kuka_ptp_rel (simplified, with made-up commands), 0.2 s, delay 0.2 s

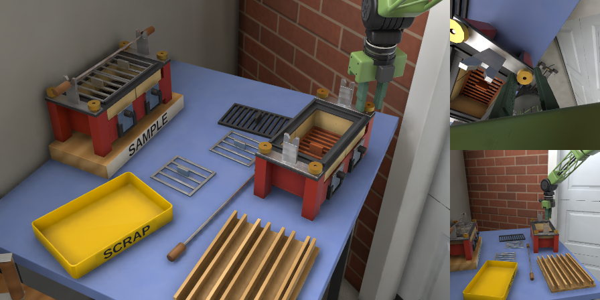R joints 17 44 85 0 51 167, 923 -263 128, 0 0 -100, -7 -100 0, 33. Torso joints 560. Base. Camera 65 416 797, 74 -29 -60, -35 -94 1

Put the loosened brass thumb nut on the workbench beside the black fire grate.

PTP_REL {A1 0.02, A2 0.05, A3 0.01, A4 0.01, A5 -0.03, A6 -0.42}
GRIP(0.5)
